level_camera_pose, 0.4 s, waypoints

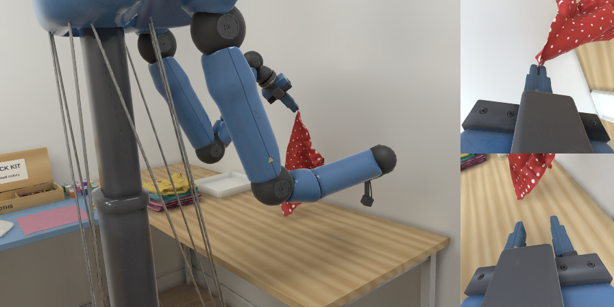R 309 378 1259, -28 50 82, 95 0 32, 43. L 213 162 1503, 63 74 24, -77 60 22, 2. Base. Camera 1368, -1 20 98, 100 7 0
R577594565472550582595500532043 L553540626563574524423560522002 B500500500

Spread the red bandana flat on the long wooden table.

R576593567469548582594500535043 L554540626564574523425552541002
